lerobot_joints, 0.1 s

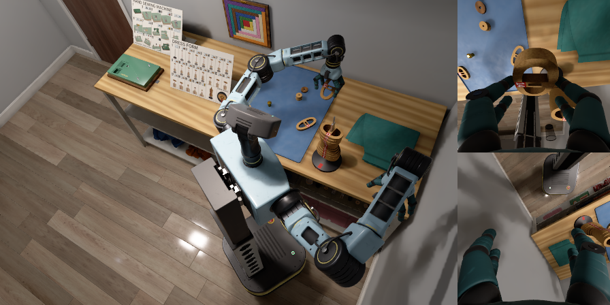R joints 15 134 11 108 -40 99 110, 333 -342 491, 0 0 -100, 0 100 0, 112, tips 19 -66 131, 19 66 131, -19 66 131, -19 -66 131. L joints 98 33 -84 67 -83 106 -33, 555 211 330, -10 -4 -99, 37 -93 1, 56, tips 19 38 132, 19 -34 131, -19 -44 131, -19 44 131. Torso joints 758. Base. Camera -154 -520 1504, 13 51 -85, 86 -49 -16
{"right_j1.pos": 15.2, "right_j2.pos": 134.2, "right_j3.pos": 10.8, "right_j4.pos": 108.0, "right_j5.pos": -39.6, "right_j6.pos": 99.3, "right_j7.pos": 110.5, "right_grip.pos": 100, "right_thumb_x.pos": 18.6, "right_thumb_y.pos": -65.9, "right_thumb_z.pos": 131.2, "right_index_x.pos": 18.6, "right_index_y.pos": 65.7, "right_index_z.pos": 131.2, "right_middle_x.pos": -18.6, "right_middle_y.pos": 65.7, "right_middle_z.pos": 131.2, "right_ring_x.pos": -18.6, "right_ring_y.pos": -65.7, "right_ring_z.pos": 131.2, "left_j1.pos": 97.9, "left_j2.pos": 33.4, "left_j3.pos": -83.6, "left_j4.pos": 66.8, "left_j5.pos": -82.8, "left_j6.pos": 105.5, "left_j7.pos": -33.4, "left_grip.pos": 50, "left_thumb_x.pos": 18.8, "left_thumb_y.pos": 37.8, "left_thumb_z.pos": 131.6, "left_index_x.pos": 18.6, "left_index_y.pos": -34.3, "left_index_z.pos": 131.2, "left_middle_x.pos": -18.6, "left_middle_y.pos": -44.3, "left_middle_z.pos": 131.3, "left_ring_x.pos": -18.6, "left_ring_y.pos": 44.4, "left_ring_z.pos": 131.3, "t1.pos": 758.3, "forward.pos": 0.0, "left.pos": 0.0, "turn_left.pos": 0.0}

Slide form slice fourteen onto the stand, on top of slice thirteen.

{"right_j1.pos": 15.3, "right_j2.pos": 134.2, "right_j3.pos": 10.8, "right_j4.pos": 108.0, "right_j5.pos": -39.6, "right_j6.pos": 99.3, "right_j7.pos": 110.5, "right_grip.pos": 100, "right_thumb_x.pos": 18.6, "right_thumb_y.pos": -65.8, "right_thumb_z.pos": 131.2, "right_index_x.pos": 18.6, "right_index_y.pos": 65.7, "right_index_z.pos": 131.2, "right_middle_x.pos": -18.6, "right_middle_y.pos": 65.7, "right_middle_z.pos": 131.2, "right_ring_x.pos": -18.6, "right_ring_y.pos": -65.7, "right_ring_z.pos": 131.2, "left_j1.pos": 101.8, "left_j2.pos": 31.7, "left_j3.pos": -82.9, "left_j4.pos": 62.4, "left_j5.pos": -72.0, "left_j6.pos": 108.4, "left_j7.pos": -7.5, "left_grip.pos": 37, "left_thumb_x.pos": 18.8, "left_thumb_y.pos": 27.7, "left_thumb_z.pos": 130.7, "left_index_x.pos": 18.6, "left_index_y.pos": -19.5, "left_index_z.pos": 128.9, "left_middle_x.pos": -18.6, "left_middle_y.pos": -44.8, "left_middle_z.pos": 131.2, "left_ring_x.pos": -18.6, "left_ring_y.pos": 44.8, "left_ring_z.pos": 131.2, "t1.pos": 758.2, "forward.pos": 0.1, "left.pos": 0.1, "turn_left.pos": 0.0}
